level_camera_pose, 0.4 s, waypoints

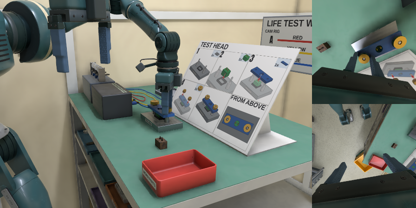R -137 69 525, 0 100 0, 46 0 89, 110. L 34 262 826, 0 100 0, 28 0 96, 36. Base. Camera 1178, 0 29 96, 100 1 0
R466517381500600500546500589110 L508565457500600500528500596036 B500500500

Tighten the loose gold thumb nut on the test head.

L508565457500600500437500578036
